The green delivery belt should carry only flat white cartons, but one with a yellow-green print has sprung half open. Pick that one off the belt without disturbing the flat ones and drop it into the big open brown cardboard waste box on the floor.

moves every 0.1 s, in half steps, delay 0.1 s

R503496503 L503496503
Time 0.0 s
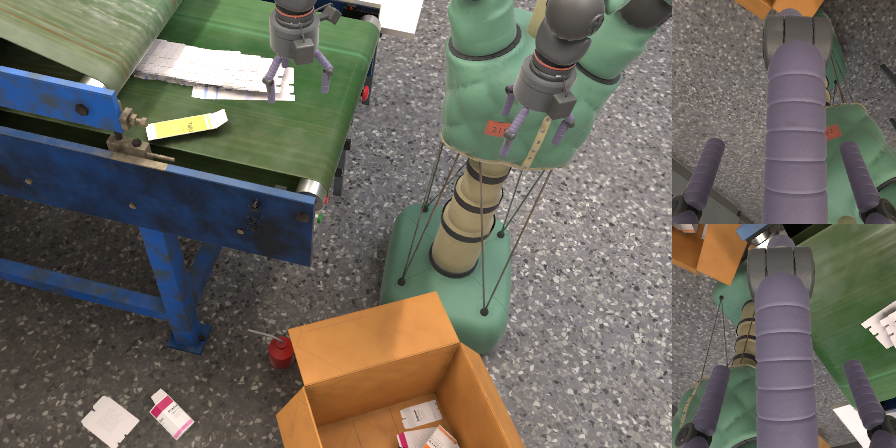C552 R491685472500600500402500519102e538594540 L589679439500600500402500519102e656594491

R496502510500498500500 L507496501
R485510521500494500500 L511496500
R466522539500490500500 L517498500
R448534558500486500500 L523498497
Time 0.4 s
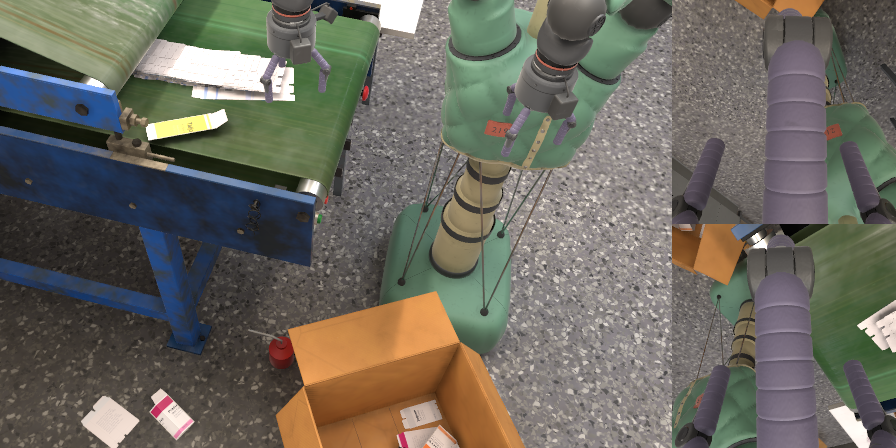C552 R489687474500600500401500517102e538595540 L590679438500600500402500519102e656594491

R435546574500482500500 L529496497
R427554581500480500500 L535496497
R424558584498478501500 L540498497
R423562582499478503500 L545498495
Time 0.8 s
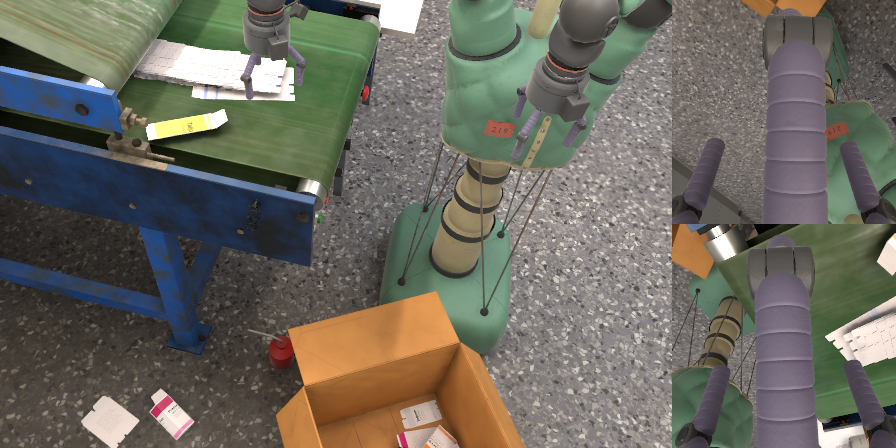C552 R476696486501600500400501506102e534597542 L594679438500600500402500519102e659593491

R423566582501478502500 L549498493
R427570581501478502500 L551496493
R428572578501478502500 L548496491
R430576578501478502500 L545498493
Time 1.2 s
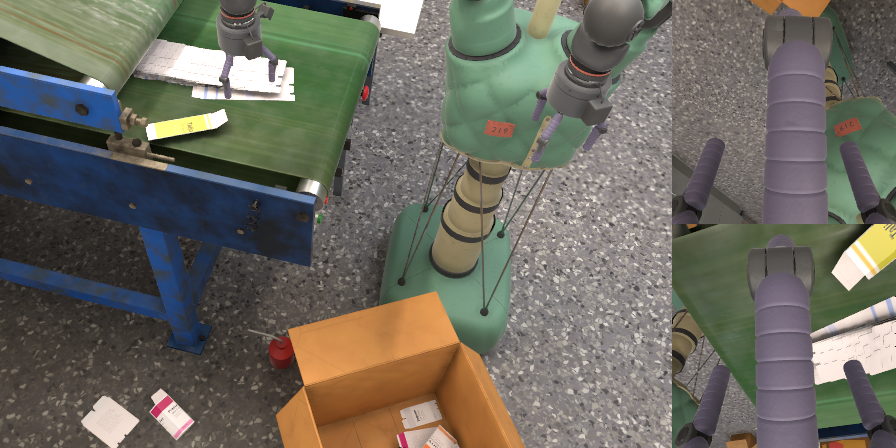C552 R462709501501600500400501492102e526602544 L603679436500600500402500519102e665592492

R433580574500478500500 L541496494
R436586571498478501500 L537498496
R443586562499478503500 L532496498
R450580552499482503500 L527498498
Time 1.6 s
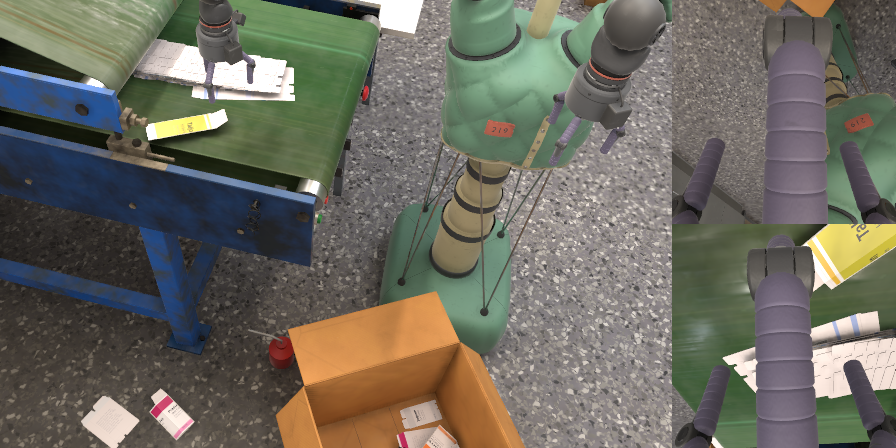C552 R450724514502600499402501478102e516612545 L609679435500600500402500519102e669591493

R462566541501484502500 L523496497
R475548529501488502500 L519498499
R488528518 L515496500
R497512508
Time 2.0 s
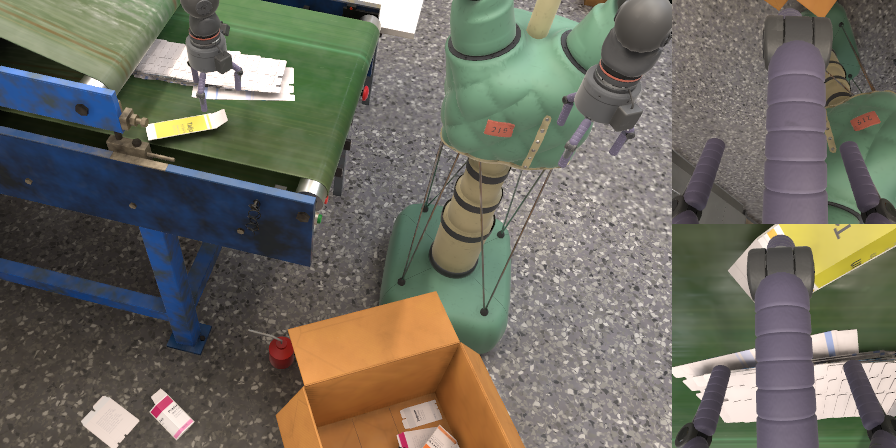C552 R443736521501600499405501469102e509622546 L613679434500600500402500519102e672591494

hold
L503498501
hold
hold
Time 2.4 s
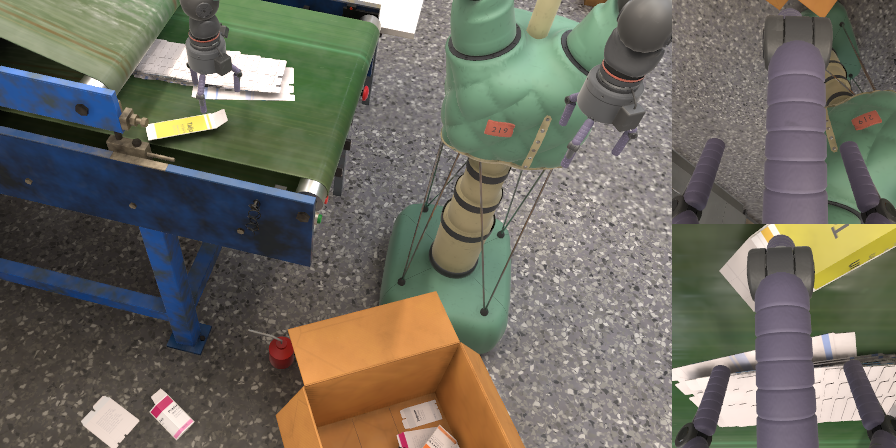C552 R443738522501600499405500468102e508623546 L613679434500600500402500519102e672591494

hold
R503494503 L503496503
R505492502 L506494504
R506492504
L506496504
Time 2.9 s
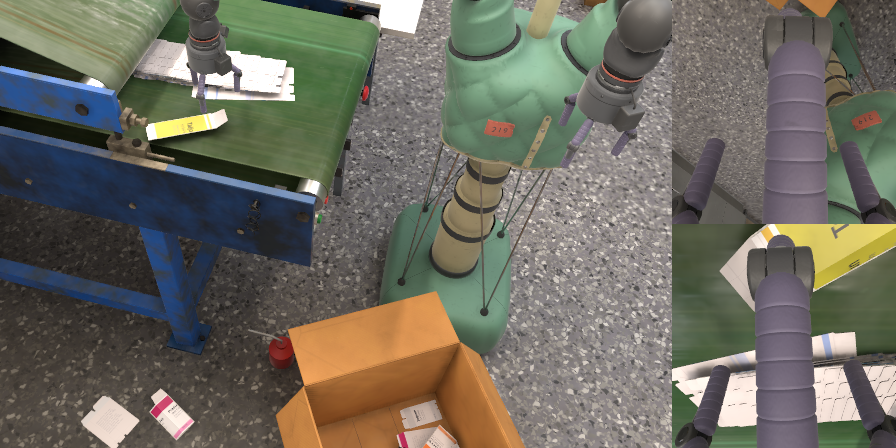C552 R443737522501600499405500468102e508623546 L613678434500600500402500519102e672591494

hold
hold
hold
R496504484
R493514471
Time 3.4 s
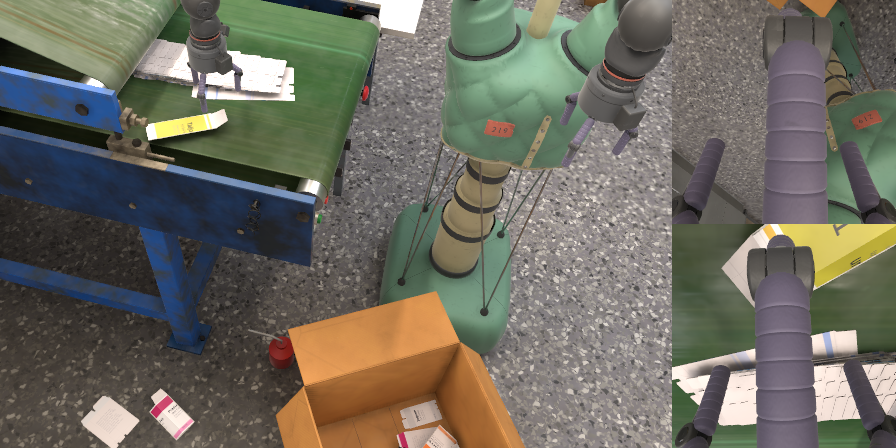C552 R443737522501600500405500468102e508622546 L614678434500600500402500519102e672591494

R492540464
R494560470
R497566482
R500556494
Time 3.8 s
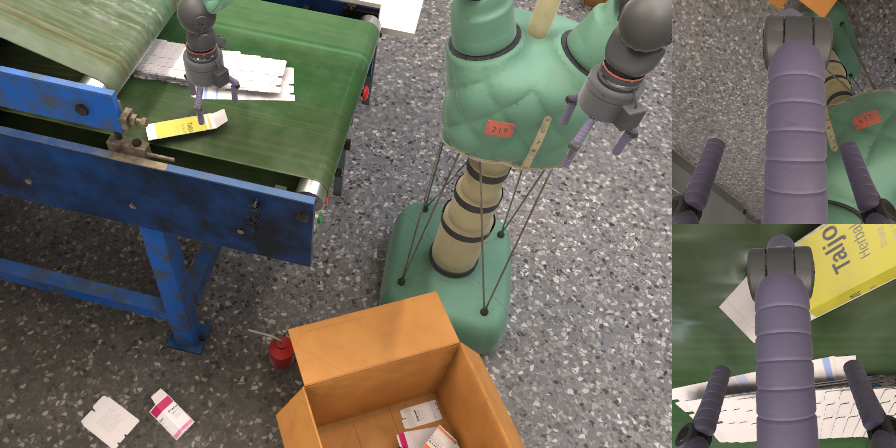C552 R441744516501600500405501468102e505628543 L614678434500600500402500519102e672591494

R503538501
R503526503 L503496503
R503514501
hold
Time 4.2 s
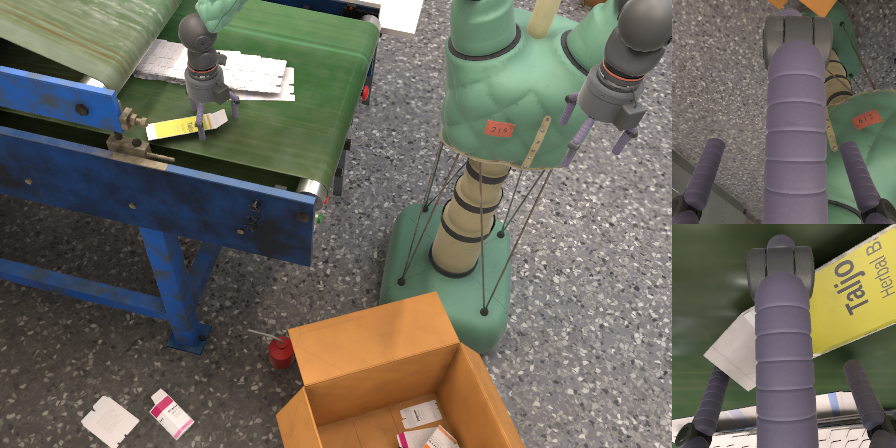C552 R441753515501600500405501468102e503634541 L614678434500600500402500519102e672591494

hold
R503496501500500500479
hold
hold
hold
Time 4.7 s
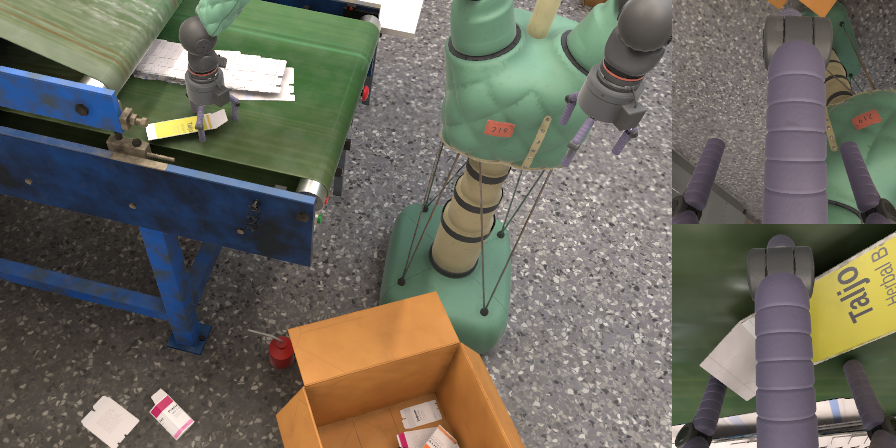C552 R441754515501600500405501468102e502635541 L614678434500600500402500519102e672591494

hold
hold
R508502499
hold
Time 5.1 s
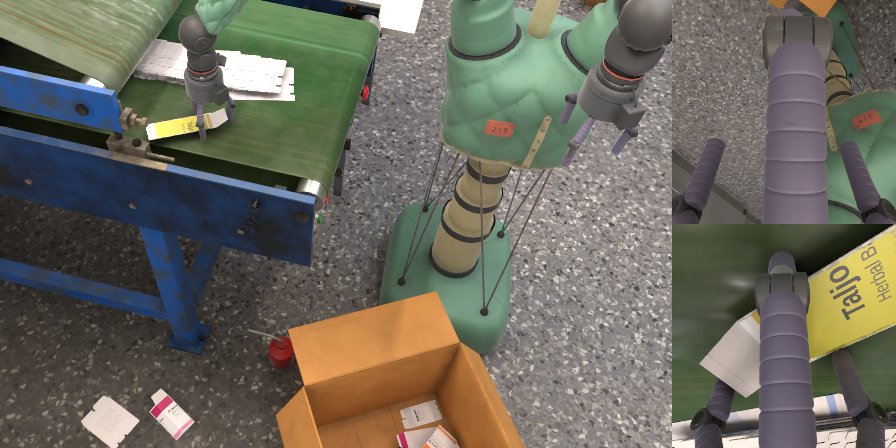C552 R440753516500600500405500469083e502635541 L614678434500600500402500519102e672591494

R506502500499498498497
R506496500
R509486501
R512464502
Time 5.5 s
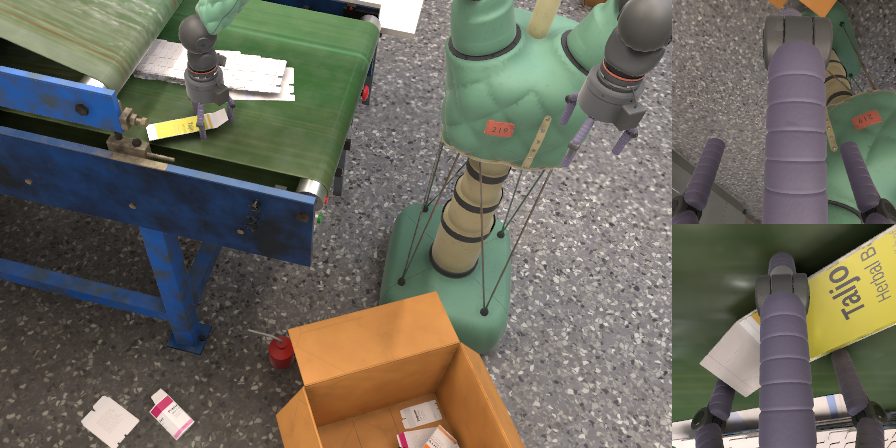C552 R441753515500600500405500468082e502635541 L614678434500600500402500519102e672591494

R516440502
R533426502
R548426502
R549440504
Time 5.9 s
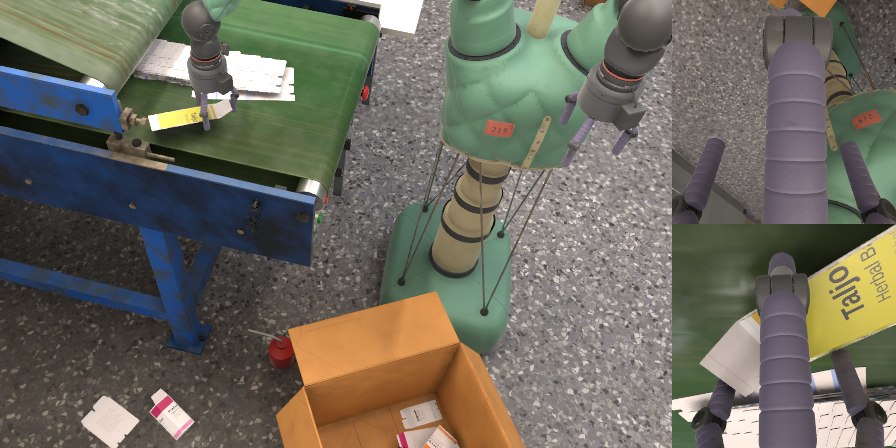C552 R445743515501600500405500468082e506628542 L614678434500600500402500519102e672591494

R540456503
R524474501
hold
hold
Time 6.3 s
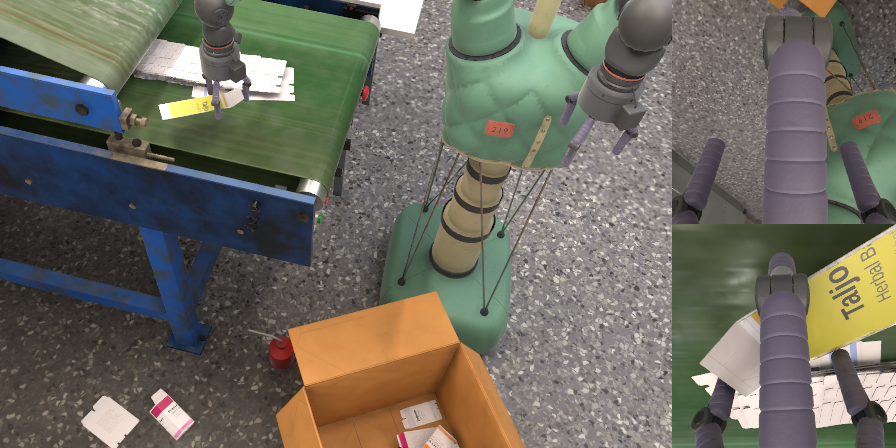C552 R451736515501600500405500468082e511619544 L614678434500600500402500519102e672591494

hold
hold
R513492490
R527486476
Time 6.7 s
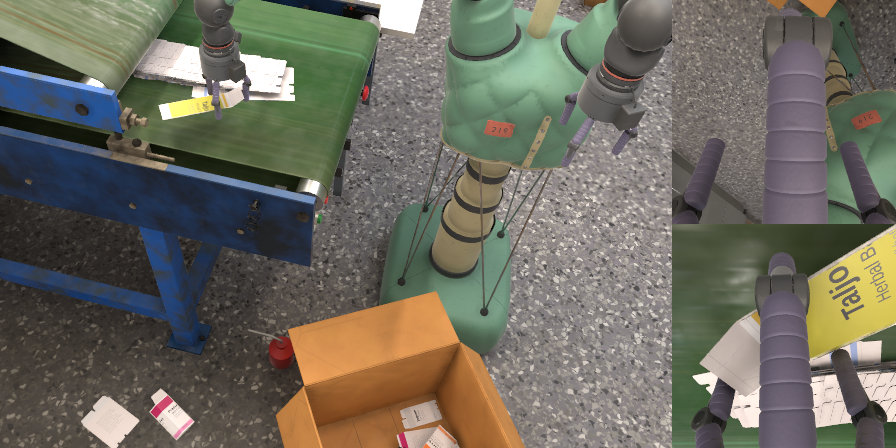C552 R451736515501600500405501468082e512619544 L614678434500600500402500519102e672591494

R547480455
R562476439
R579474423498500501500
R589474415496500500500
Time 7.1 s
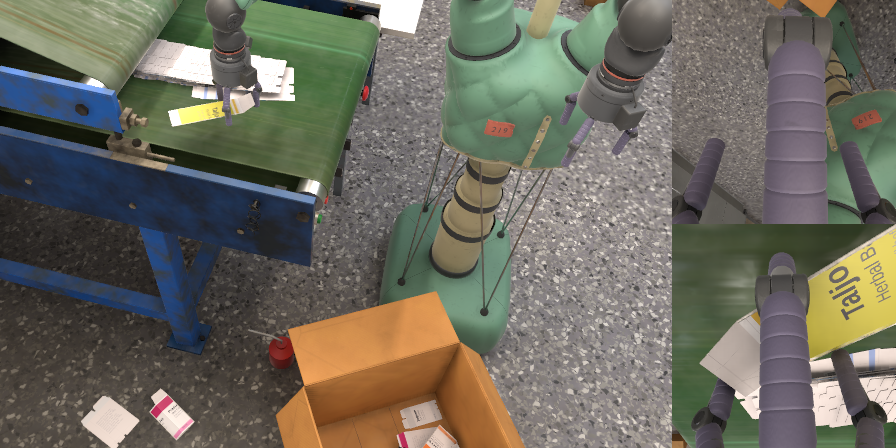C552 R459733506501600500405501468082e515615542 L614678434500600500402500519102e672591494

R596476412494500500500
R598480411494500500500
R601484412494500500500
R603488412491500499500
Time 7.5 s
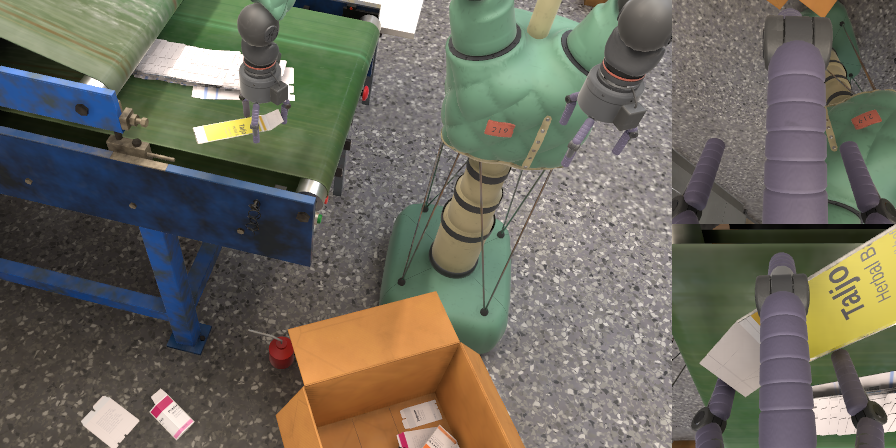C552 R476730490500600497405499468082e522610538 L614678434500600500402500519102e672591494

R603492413491498499500
R603498413491498499500
R604502415492498501500
R604506415491500499500
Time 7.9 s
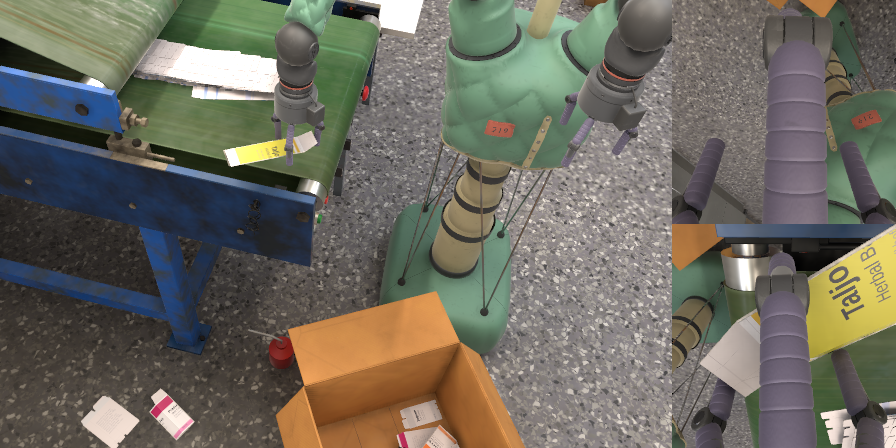C552 R494729474500600492406497467082e528607533 L614678434500600500402500519102e672591494

R605512417491500499500
R605516419491498499500
R606524421492498501500
R604528422490498502500
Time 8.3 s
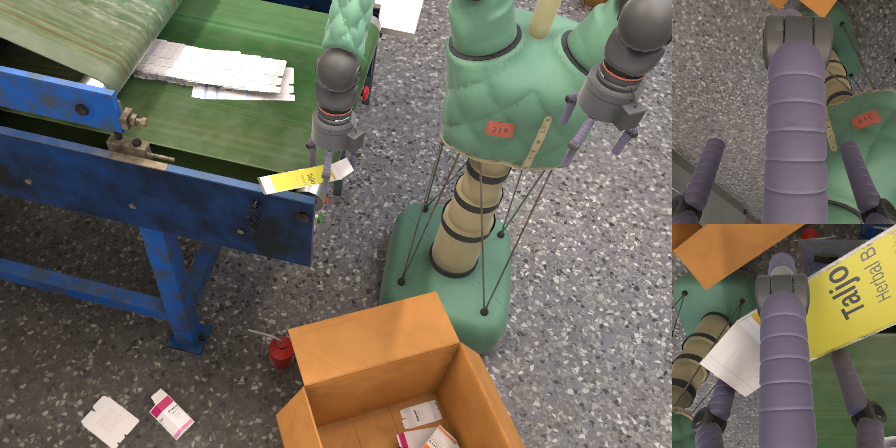C552 R512732458500599488406495467082e532608525 L614678434500600500402500519102e672591494

R605534423489500500500
R604540426489498500500
R603546429489498500500
R602554431489498500500
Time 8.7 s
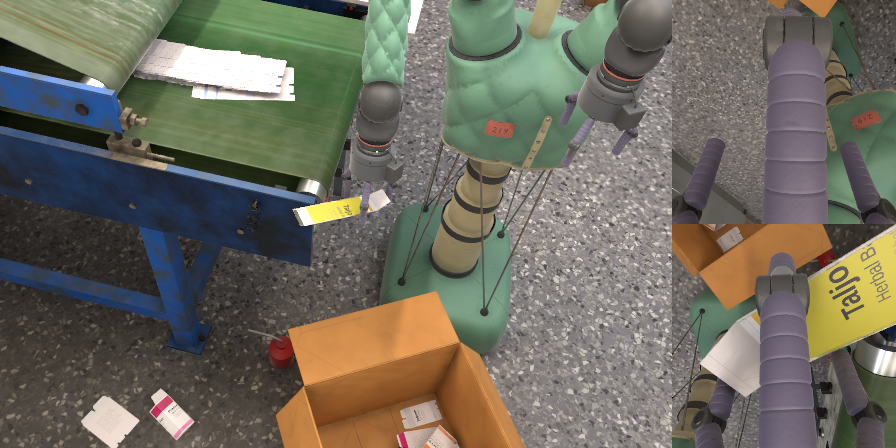C552 R531739444499598482406493467082e537613515 L614678434500600500402500519102e672591494

R598560433489500500500
R594566434489500500500
R592572439490498502500
R587580444490498502500
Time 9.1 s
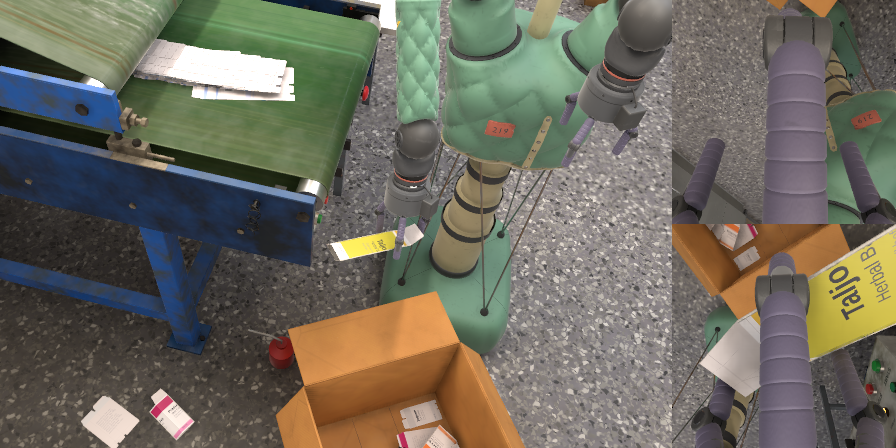C552 R548751431499597477406491467082e544622503 L614678434500600500402500519102e672591494

R584586447490498502500
R579592451489500500500
R573598456491500499500
R568604460492498501500
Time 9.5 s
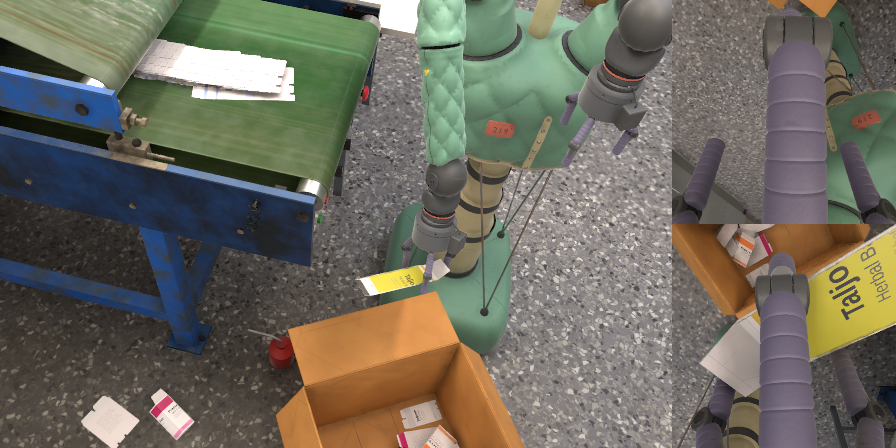C552 R563767422498596472406489467082e553637493 L614678434500600500402500519102e672591494

R561608465492498501500
R558612468490498502500
R552616473490500502500
R547620477492500501500
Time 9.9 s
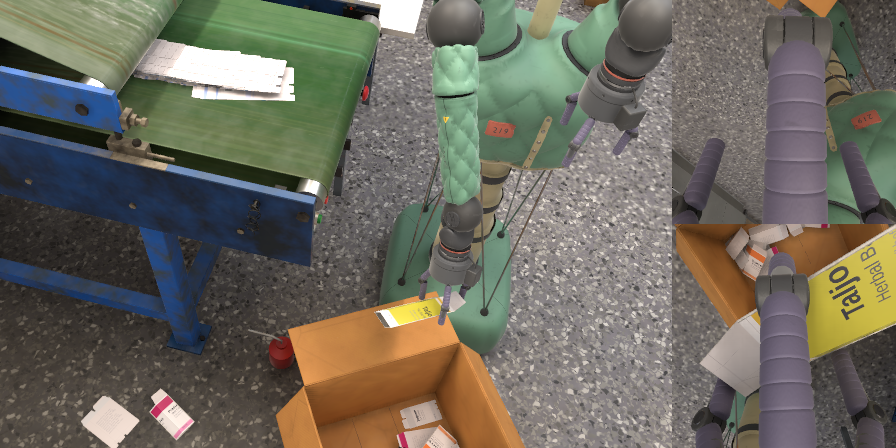C552 R575787415498595467407487466082e562657486 L614678434500600500402500519102e672591494

R540622482492500501500
R537624485
R530626490494500500500
R527626491
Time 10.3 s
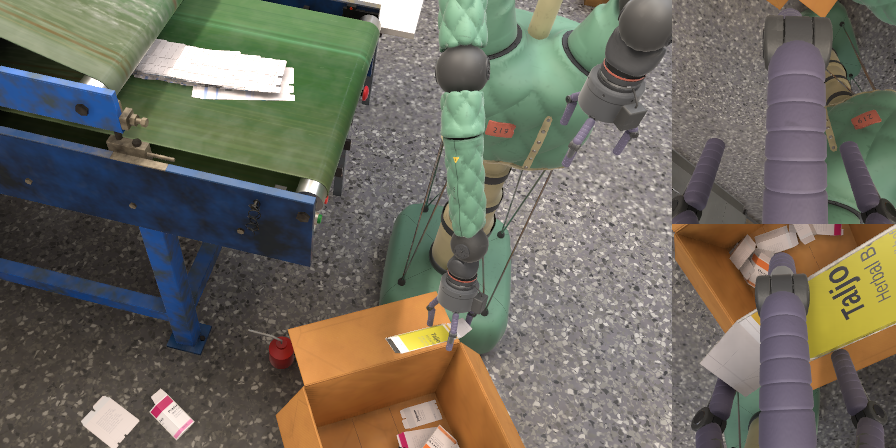C552 R583810411498593464407485466082e570680484 L614678434500600500402500519102e672591494

R519624494
R516620498496500501500
R511614500
R510608503
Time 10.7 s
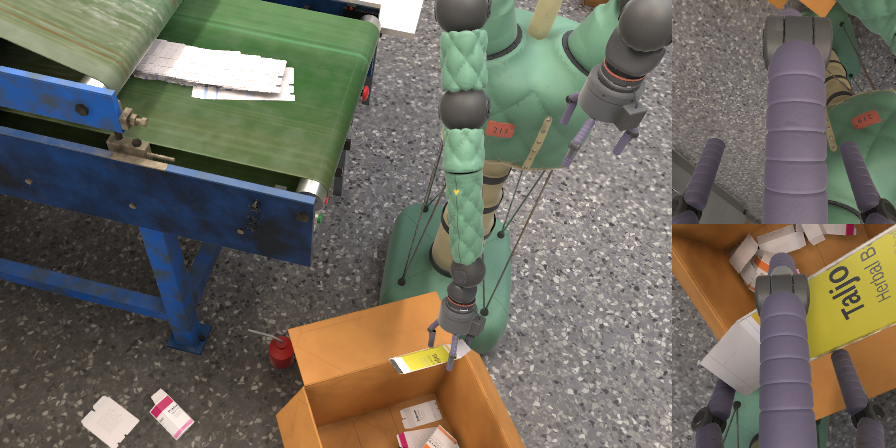C552 R587833409498593463407485467082e576703484 L614678434500600500402500519102e672591494

R504594505
R502580506
R500560504
R499544503
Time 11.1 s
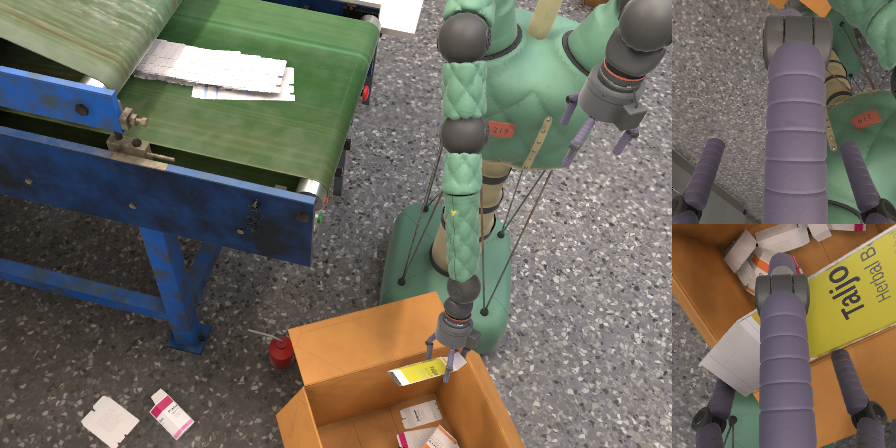C552 R589850410498593463407485467082e581722485 L614678434500600500402500519102e672591494

R499524503
hold
hold
R499496503
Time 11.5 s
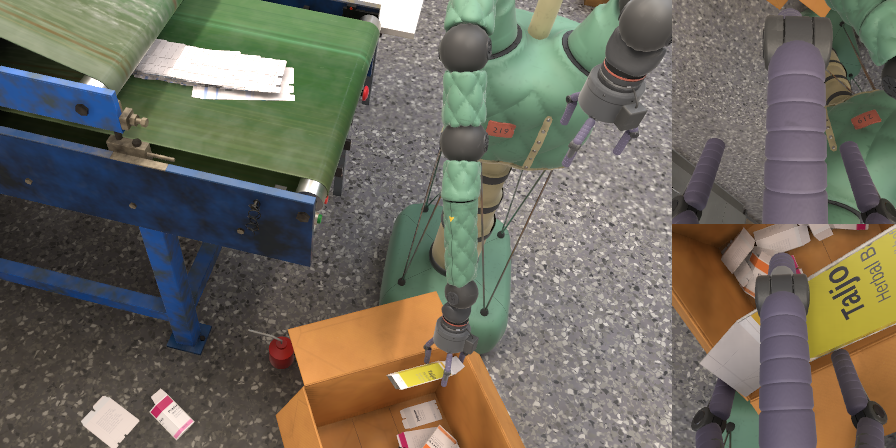C552 R589855410498593462407484467082e582729486 L614678434500600500402500519102e672591494

hold
R500496504500500500520
hold
hold
hold
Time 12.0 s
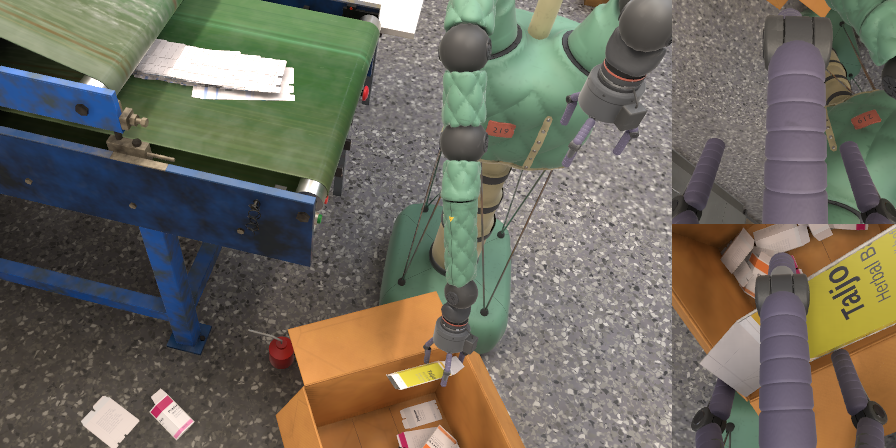C552 R589855410498593462407484467085e582729486 L614678434500600500402500519102e672591494

hold
hold
hold
R500482506
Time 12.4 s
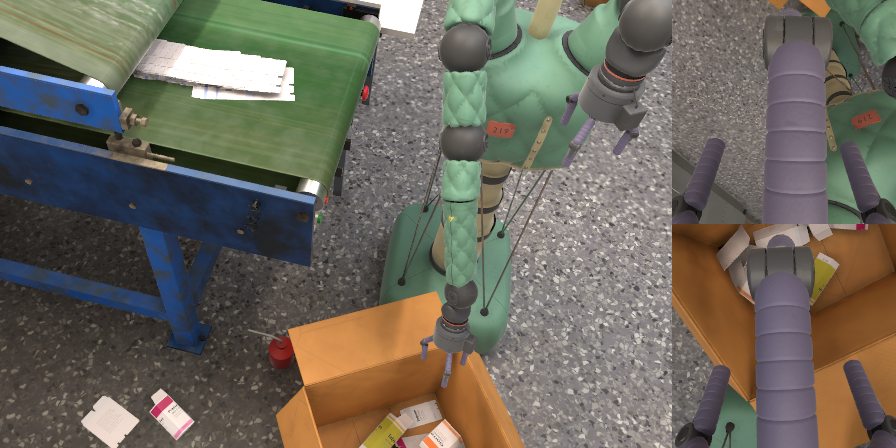C552 R589855410498593462407484467102e582729486 L614678434500600500402500519102e672591494

R501464513
R501440519
R503424525e486422508
R505416528e483410507
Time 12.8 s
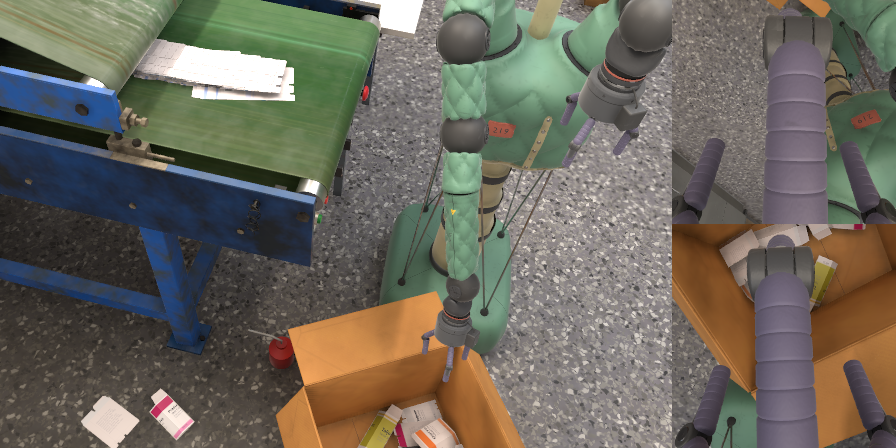C552 R589848412498592462407484467102e581724487 L614678434500600500402500519102e672591494

R506410530e482404503
R506414530
R504428526
R501450519
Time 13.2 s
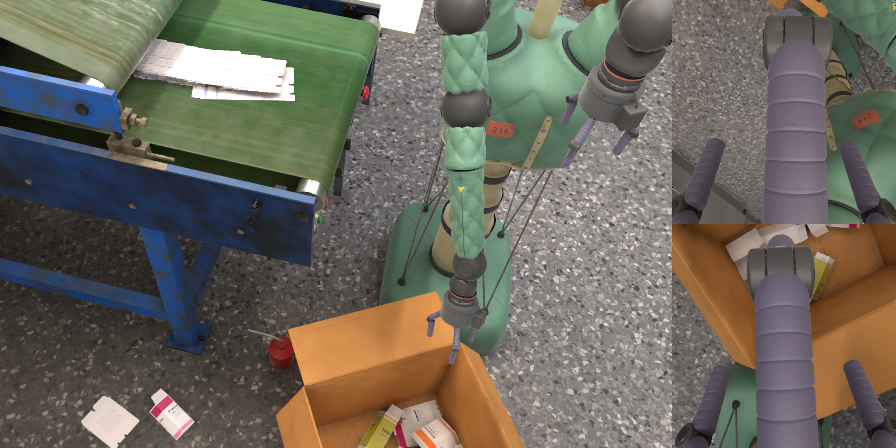C552 R590833417498592462407484467102e579707489 L614678434500600500402500519102e672591494

R501472513
hold
hold
hold
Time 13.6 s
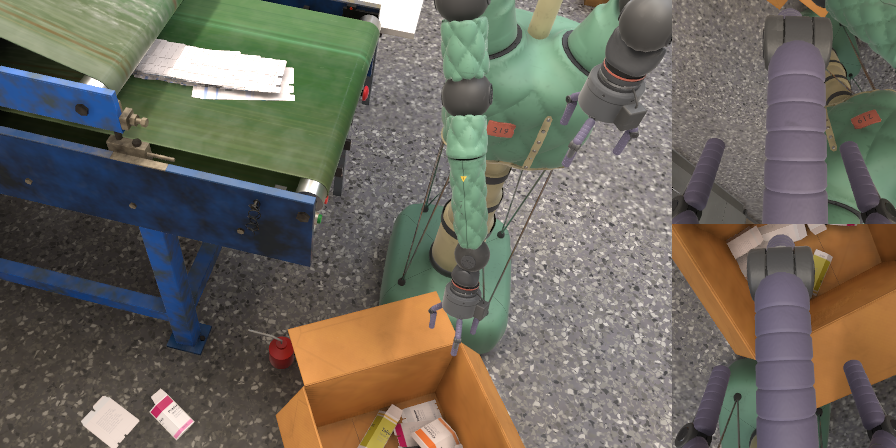C552 R590828419498593462407484467102e578701491 L614678434500600500402500519102e672591494

hold
hold
hold
R498498501
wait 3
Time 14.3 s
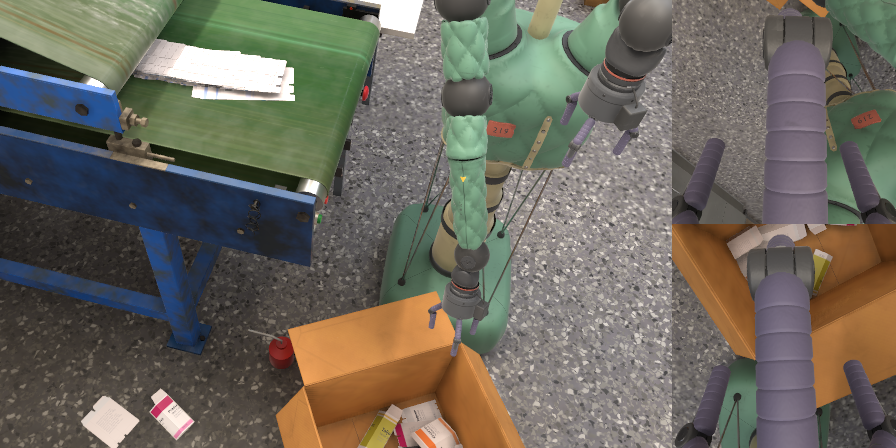C552 R589829418498593462407484467102e578701491 L614678434500600500402500519102e672591494

hold
hold
hold
hold
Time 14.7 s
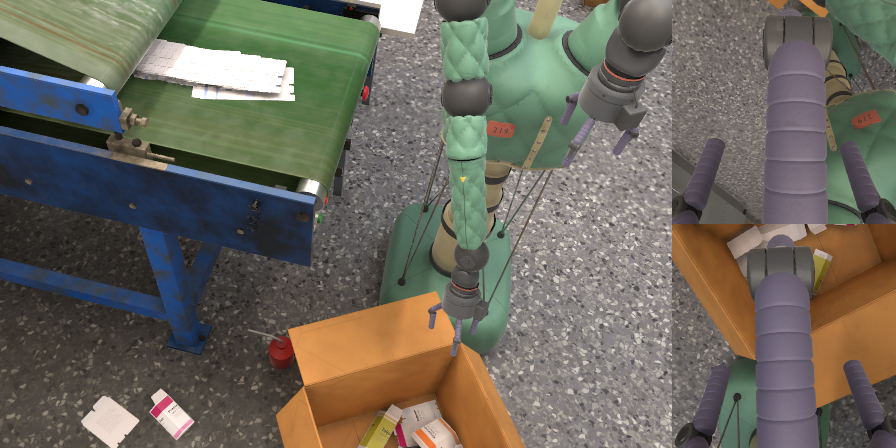C552 R589829418498593462407484467102e578701491 L614678434500600500402500519102e672591494

hold
hold
hold
hold
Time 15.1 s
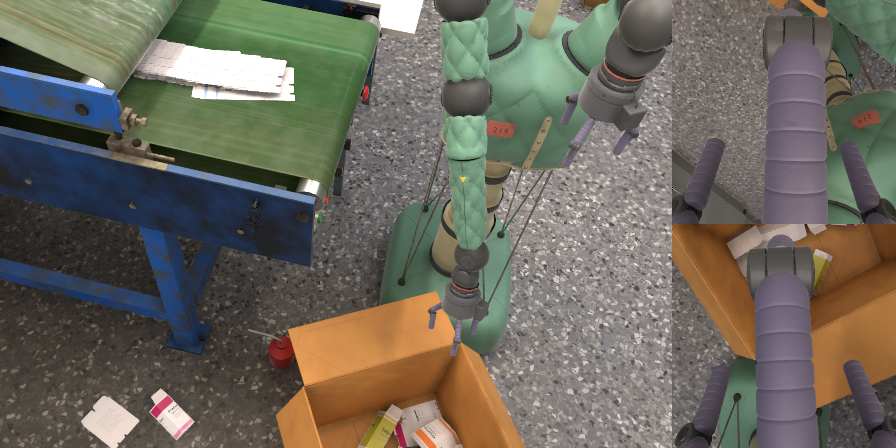C552 R589829418498593462407484467102e578701491 L614678434500600500402500519102e672591494

done
